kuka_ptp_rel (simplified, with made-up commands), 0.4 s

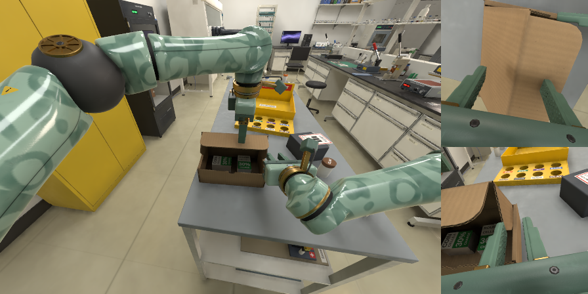R joints 111 37 -116 137 44 -106 141, 532 -122 997, 94 8 -34, 9 -99 3, 24. L joints 124 1 -103 62 142 -103 -2, 580 -18 1057, 13 -1 -99, -99 4 -13, 75. Torso joints 260. Base. Head 6 39. Camera 185 9 1305, 77 8 -63, 11 -99 0

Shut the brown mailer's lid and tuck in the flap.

R: PTP_REL {A1 12.98, A2 15.55, A3 -6.86, A4 0.93, A5 -6.59, A6 36.90, A7 -31.93}
R: GRIP(31.5)
L: PTP_REL {A1 -0.66, A2 0.01, A3 -0.15, A4 -0.10, A5 -0.47, A6 0.45, A7 -0.33}
L: GRIP(74.8)
SET_torso({t1 3.7})
